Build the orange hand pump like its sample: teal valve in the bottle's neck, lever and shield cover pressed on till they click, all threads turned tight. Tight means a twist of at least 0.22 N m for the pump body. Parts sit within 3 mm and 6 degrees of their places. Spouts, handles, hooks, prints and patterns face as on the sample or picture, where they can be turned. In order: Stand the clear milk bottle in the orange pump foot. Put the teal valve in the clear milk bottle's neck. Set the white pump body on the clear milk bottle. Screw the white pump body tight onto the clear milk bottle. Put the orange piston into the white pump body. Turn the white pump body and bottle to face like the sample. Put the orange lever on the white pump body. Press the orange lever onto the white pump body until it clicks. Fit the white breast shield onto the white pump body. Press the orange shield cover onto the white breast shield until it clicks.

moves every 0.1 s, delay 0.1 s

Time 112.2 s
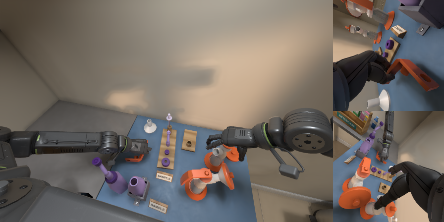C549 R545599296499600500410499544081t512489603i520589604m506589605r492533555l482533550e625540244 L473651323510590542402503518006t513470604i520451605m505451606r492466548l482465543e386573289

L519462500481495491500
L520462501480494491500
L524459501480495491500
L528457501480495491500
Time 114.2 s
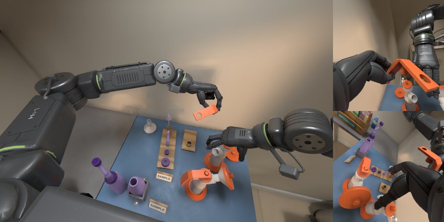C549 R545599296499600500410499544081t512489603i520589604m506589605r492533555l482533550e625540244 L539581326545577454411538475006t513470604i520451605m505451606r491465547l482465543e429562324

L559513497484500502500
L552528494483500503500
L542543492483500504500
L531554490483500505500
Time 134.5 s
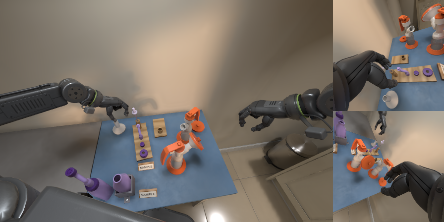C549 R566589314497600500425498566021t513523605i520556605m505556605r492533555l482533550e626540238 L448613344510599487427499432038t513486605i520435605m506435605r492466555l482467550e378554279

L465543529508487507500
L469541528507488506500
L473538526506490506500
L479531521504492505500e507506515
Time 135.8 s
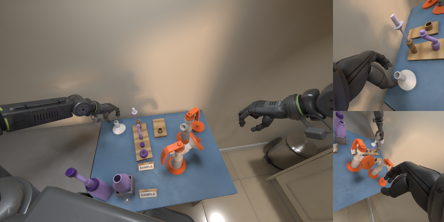C549 R566589314497600500425498566021t513523605i520556605m505556605r492533555l482533550e626540238 L430637360500600500444500417038t513486605i520435605m506435605r492466555l482467550e381558285

hold
hold
hold
L500508498
L500517498t500497500i500503500m500503500
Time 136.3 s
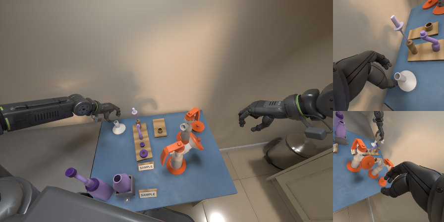C549 R566589314497600500425498566021t513523605i520556605m505556605r492533555l482533550e626540238 L430637360500600500444500417038t513486605i520435605m506435605r492466555l482467550e381558285

L500524498t500495500i500502500m500502500
L500526498t501489498i500505499m499504499r500500498l500500499
L501523498t500497500i500502500m500501500r500499500l500500501
L500518498t500502500i500501500l500500501
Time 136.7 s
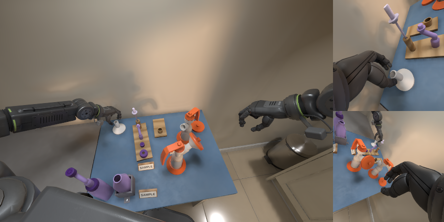C549 R566589314497600500425498566021t513523605i520556605m505556605r492533555l482533550e626540238 L430643360500600500444500417033t513483605i520437605m506437605r492466555l482467550e383560288

L500510499r500500501l500500501
L500504499i500499500
Lt500501500
Lt500497500i500503500m500503500
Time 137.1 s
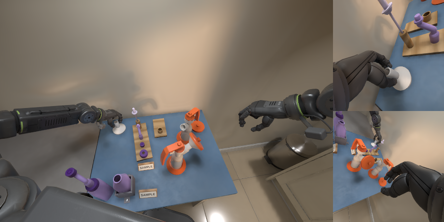C549 R566589314497600500425498566021t513523605i520556605m505556605r492533555l482533550e626540238 L430649360500600500444500417032t513483604i520439605m506438605r492466556l482467550e384562289

Lt500495500i500505500m500505500
Lt500495500
Lt500495500i500505500m500505500
Lt500496500i500505500m500505500
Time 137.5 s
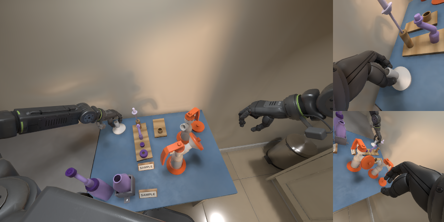C549 R566589314497600500425498566021t513523605i520556605m505556605r492533555l482533550e626540238 L430649360500600500444500417024t513479604i520443605m506442605r492466556l482467550e384562289

Lt500496500i500505500m500505500
Lt500501500i500505500m499500500
Lt500493498i500502499m499502499l500500499
Lt501486496i499504498m499505498r500500498l500500498
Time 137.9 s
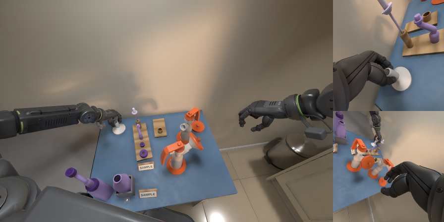C549 R566589314497600500425498566021t513523605i520556605m505556605r492533555l482533550e626540238 L430649360500600500444500417019t513478605i520446606m506445606r492466556l482467550e384562289

Lt502482495i499505498m500507497l501500498
Lt501488497i499505499m500506498r500500497l501500498
Lm500507498l501499498
Li499506498m500507497r500500498
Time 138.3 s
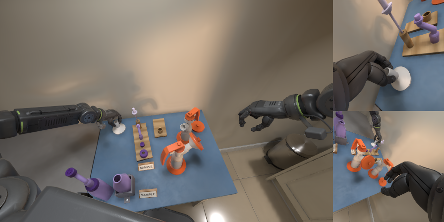C549 R566589314497600500425498566021t513523605i520556605m505556605r492533555l482533550e626540238 L430649360500600500444500417016t513475604i520447605m505445605r492466554l482467548e384562289

Lt501488496r500500498l500500498
hold
Lr500500498l500500498
Rt500497500i500502500m500503500 L500498499
R496501501499502502500t500492500i500508500m500508500 L500490499r500500498l500499498
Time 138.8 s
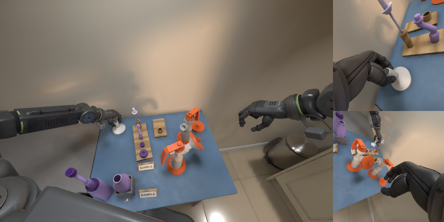C549 R566589314497600500425498566021t513523605i520556605m505556605r492533555l482533550e626540238 L430649360500600500444500417016t513476604i520447605m505446605r492466551l482467546e384562289

R492502504498504505500t500487500i500513500m500513500 L501480498500500499500
R486504507497506508500t500483500i500517500m500517500 L502468494500500497500
R482506510496508510500t500482500i500518500m500518500 L505459489500500494500r500499499l500499499
R478507512495510513500t500481499i500518499m500518499 L507451481500500490500t500486496m500507497r500499499
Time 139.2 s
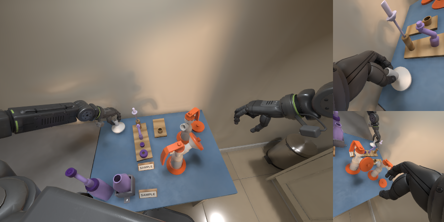C549 R565589315494600499427497568039t513514605i520565606m505565606r492533555l482533550e626540240 L430645360501600500444500417016t513476604i520447605m505446605r492466549l482466544e382560287

R476507514494512515500t500484498i500515498m500516499 L510445476500501486500t501485495i499507498m500508497l500499499
R476505515494513517500 L513443473499501484500t501483495m500509497r500499499
R477502515494512517500m500505500 L516443473499501482500
R479500515495512518500 L522444474499501481500
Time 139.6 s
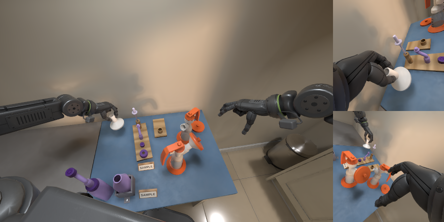C549 R555592321475597493439490578081t513491603i520588604m505588605r492533555l482533550e625541247 L434625352515599500444509417016t513475604i520448605m505446605r492465548l482465543e377555276

R480498515495511518500e496504514 L527445476499500480500r499499499
R482497514495511519500e495505514 L534449477499500479500
R483495514495510519500e497508511 L539453480498501478500
R484494513495510519500 L544457483498501478500
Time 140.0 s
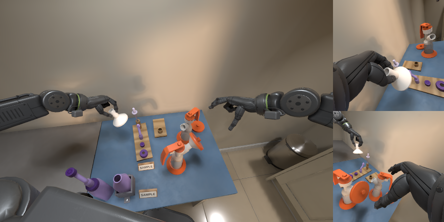C549 R547591326454588491453484587081t513490603i520589604m505590605r492533555l482533550e623542252 L443606344537593499447520417016t513475604i520447605m505445605r491464547l482465543e374551266

R485493513495510519500 L549461486498501477500
R486492513495509520500 L554467489499500477500
R487492512495508520500 L557473493499500477500
R488492512496508520500 L559478497498500477500
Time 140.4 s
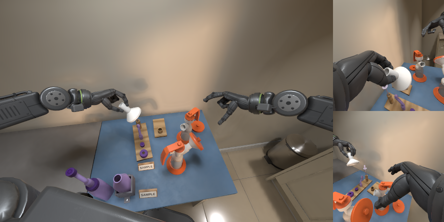C549 R541589331434575493468481593081t513490603i520589604m505590605r492533555l482533550e622547255 L460592339560580497454532417016t513475604i520447605m505445605r491464547l482465543e374552267

R488492511496508520500 L560483500498500477500
R489492510495507521500 L559487503498499476500
R490493510495506521500 L557491505499499477500e522524545
R491493509495506521500 L551494507498499477500e525531542
